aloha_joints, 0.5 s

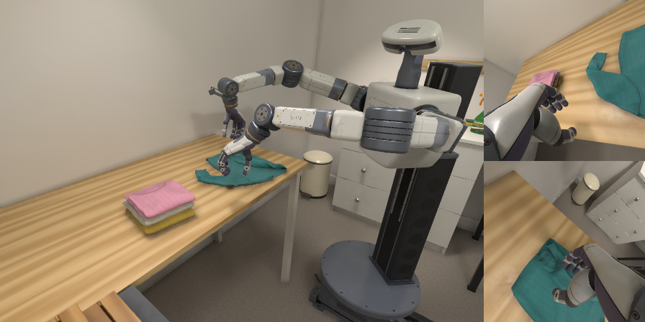R joints 109 25 -121 57 -68 94 -22, 666 -261 897, 27 28 -92, -63 -67 -39, 44, tips 15 17 124, 21 77 126, 4 76 125, -13 77 122, -28 79 109. L joints 105 33 -106 89 77 -54 46, 659 108 901, 0 0 -100, -95 30 0, 44, tips 15 -17 124, 21 -76 125, 4 -76 125, -12 -77 122, -28 -79 109. Torso joints 561. Base. Camera 718 918 1315, -9 -90 -42, -100 9 1
[1.836, 0.581, -1.856, 1.551, 1.347, -0.942, 0.796, 0.46, 0.015, -0.017, 0.124, 0.021, -0.076, 0.125, 0.004, -0.076, 0.125, -0.012, -0.077, 0.122, -0.028, -0.079, 0.109, 1.904, 0.438, -2.110, 0.988, -1.195, 1.649, -0.377, 0.46, 0.015, 0.017, 0.124, 0.021, 0.077, 0.126, 0.004, 0.076, 0.125, -0.013, 0.077, 0.122, -0.028, 0.079, 0.109, 0.561, 0.000, 0.000, 0.000]

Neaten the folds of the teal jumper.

[1.836, 0.581, -1.856, 1.550, 1.347, -0.941, 0.795, 0.46, 0.015, -0.018, 0.124, 0.021, -0.076, 0.125, 0.004, -0.076, 0.125, -0.012, -0.077, 0.122, -0.028, -0.079, 0.109, 1.898, 0.417, -2.101, 0.986, -1.288, 1.627, -0.716, 0.46, 0.015, 0.017, 0.124, 0.021, 0.077, 0.126, 0.004, 0.076, 0.125, -0.013, 0.077, 0.122, -0.027, 0.079, 0.109, 0.561, 0.000, 0.000, 0.000]
